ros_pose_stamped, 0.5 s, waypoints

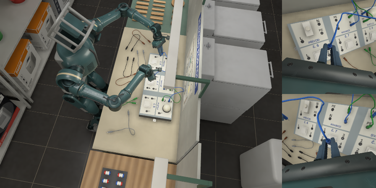R 558 36 206, 30 40 -86, 48 -85 -23, 11. L 591 250 208, 33 -35 -88, -50 -85 15, 11. Base. Camera 558 -855 1572, -4 47 -88, 99 15 3
right_pose: {position: {x: 0.5583, y: 0.0362, z: 0.2060}, orientation: {x: -0.940, y: -0.218, z: -0.201, w: 0.168}}
right_gripper: {position: 0.0113}
left_pose: {position: {x: 0.5912, y: 0.2503, z: 0.2085}, orientation: {x: 0.941, y: -0.235, z: 0.206, w: 0.132}}
left_gripper: {position: 0.0107}
base: {forward: 0.0000, left: 0.0000, turn_left: 0.000}

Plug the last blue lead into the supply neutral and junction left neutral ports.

right_pose: {position: {x: 0.6221, y: 0.0886, z: 0.1489}, orientation: {x: -0.924, y: -0.219, z: -0.280, w: 0.143}}
right_gripper: {position: 0.0000}
left_pose: {position: {x: 0.6675, y: 0.2475, z: 0.1471}, orientation: {x: 0.921, y: -0.241, z: 0.286, w: 0.108}}
left_gripper: {position: 0.0000}
base: {forward: -0.0001, left: -0.0003, turn_left: 0.000}
